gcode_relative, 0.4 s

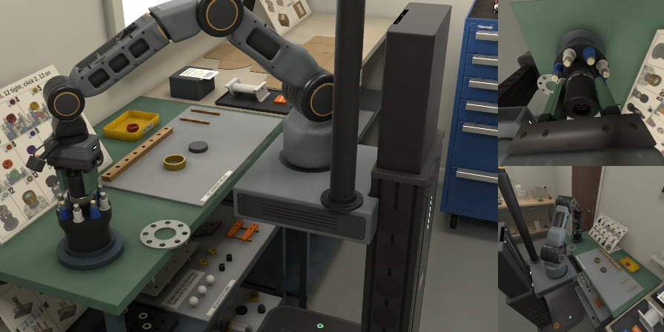R 430 394 990, 0 0 -100, 99 12 0, 45. Base. Camera -353 1289 1626, 36 -80 -47, -92 -40 -3

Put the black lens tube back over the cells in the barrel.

G91 G1 X-0.3 Y0.0 Z-1.2 A0.3 B0.0 C-18.5 S56.5
